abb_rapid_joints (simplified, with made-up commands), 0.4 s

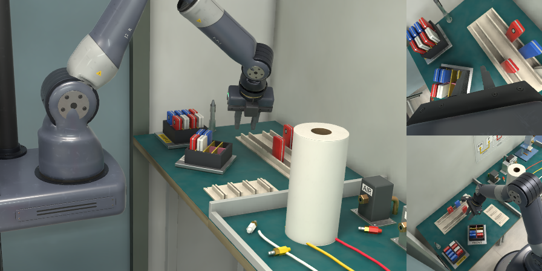R joints 4 39 92 40 49 78, 531 77 109, 15 48 -86, 94 -33 -2, 31. Torso joints 468. Base. Camera -234 -1405 677, 38 86 -34, 92 -39 3
MoveAbsJ [4.0,38.9,92.1,40.3,49.4,78.5], v10, fine, tool0;
g_MoveTo 30.8;
Set_torso [467.8];
Set_base [0.0,0.0,0.0];

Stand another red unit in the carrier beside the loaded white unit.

MoveAbsJ [7.9,52.6,67.3,33.0,68.9,66.5], v300, fine, tool0;
Set_base [-0.2,0.0,0.0];
